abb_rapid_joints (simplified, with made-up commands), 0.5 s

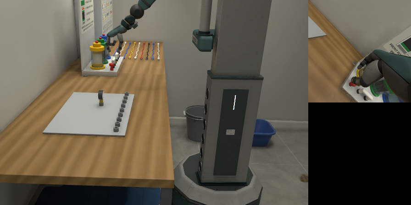R joints -92 41 97 2 0, 19 638 157, 0 4 -100, -4 100 4, 18, tips 15 24 124, 15 70 125, 6 43 74. Torso joints 727. Base. Camera -1650 490 518, 93 -4 -37, -3 -100 3
MoveAbsJ [-92.4,41.5,96.8,2.3,-0.1], v10, fine, tool0;
g_MoveTo 17.6;
Set_thumb [14.9,24.2,124.5];
Set_index [15.1,70.2,125.1];
Set_middle [6.5,43.5,74.3];
Set_torso [727.4];
Set_base [0.0,0.0,0.0];

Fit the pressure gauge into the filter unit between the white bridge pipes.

MoveAbsJ [-92.5,41.5,96.8,2.4,0.0], v300, fine, tool0;
g_MoveTo 17.3;
Set_thumb [15.0,24.0,124.5];
Set_index [15.1,70.0,125.0];
Set_middle [6.4,43.6,74.5];
Set_base [-125.2,2.3,-2.0];
